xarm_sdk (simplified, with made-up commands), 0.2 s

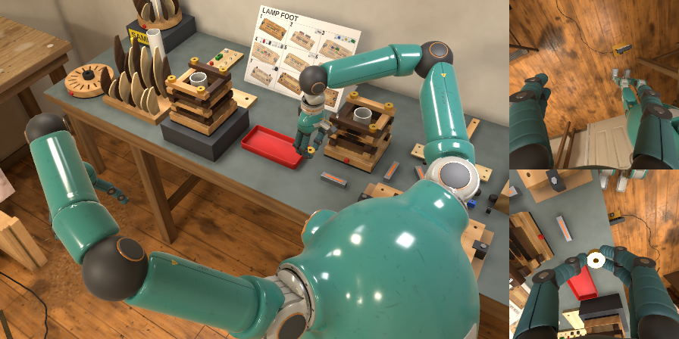R 402 -139 213, -1 -1 -100, -17 98 -1, 16, tips 0 -17 145, 12 16 146, -12 18 146. L 401 458 358, 0 -1 -100, 0 -100 1, 126, tips 0 75 145, 12 -74 147, -12 -74 147. Base. Camera -316 449 1112, 60 -34 -73, -53 -84 -5
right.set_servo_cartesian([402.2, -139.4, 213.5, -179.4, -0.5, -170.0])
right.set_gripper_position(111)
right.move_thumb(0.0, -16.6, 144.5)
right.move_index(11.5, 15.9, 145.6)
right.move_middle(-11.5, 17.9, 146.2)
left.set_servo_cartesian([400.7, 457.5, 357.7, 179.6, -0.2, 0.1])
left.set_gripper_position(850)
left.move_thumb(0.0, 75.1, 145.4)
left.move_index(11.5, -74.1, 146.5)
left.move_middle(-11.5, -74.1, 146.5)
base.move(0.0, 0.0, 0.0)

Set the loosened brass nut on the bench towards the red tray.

right.set_servo_cartesian([393.9, -124.3, 169.4, -179.8, -0.3, -196.0])
right.set_gripper_position(10)
right.move_thumb(0.0, -0.2, 136.8)
right.move_index(11.5, 5.1, 141.6)
right.move_middle(-11.5, 1.9, 140.2)
left.set_servo_cartesian([400.9, 457.4, 358.3, 179.6, -0.2, 0.1])
base.move(-0.1, 0.1, 0.0)
